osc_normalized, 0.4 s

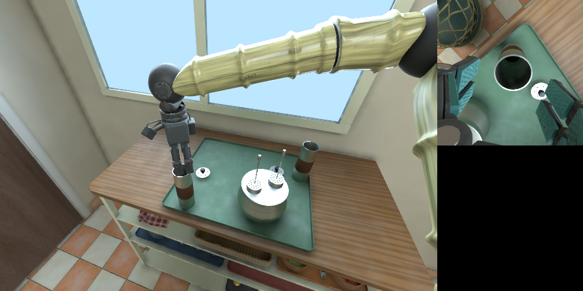R 528 187 219, 0 -1 -100, 91 42 0, 84. Base. Camera 136 14 603, 77 12 -62, 16 -99 0

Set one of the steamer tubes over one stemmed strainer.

[-0.007, 0.052, -0.065, 0.000, 0.000, 0.000, -0.51, 0.000, 0.000, 0.000]
